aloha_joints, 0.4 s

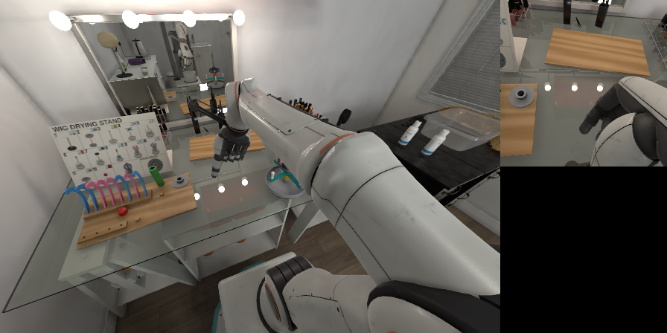R joints -2 -22 119 -11 69 12, 463 91 213, -14 43 -89, 88 -36 -32, 29, tips 21 31 177, 22 102 178, 9 62 105, -14 57 93, -30 56 84. Torso joints 317. Base. Camera 18 128 632, 68 -25 -69, -34 -94 0
[-0.033, -0.391, 2.084, -0.195, 1.196, 0.216, 0.21, 0.021, 0.031, 0.177, 0.022, 0.102, 0.178, 0.009, 0.062, 0.105, -0.014, 0.057, 0.093, -0.030, 0.056, 0.084, 0.317, 0.000, 0.000, 0.000]

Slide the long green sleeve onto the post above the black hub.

[-0.339, -0.390, 2.192, -0.487, 0.836, 0.914, 0.21, 0.022, 0.031, 0.177, 0.022, 0.102, 0.178, 0.009, 0.062, 0.106, -0.014, 0.057, 0.094, -0.031, 0.056, 0.084, 0.317, 0.000, 0.000, 0.000]
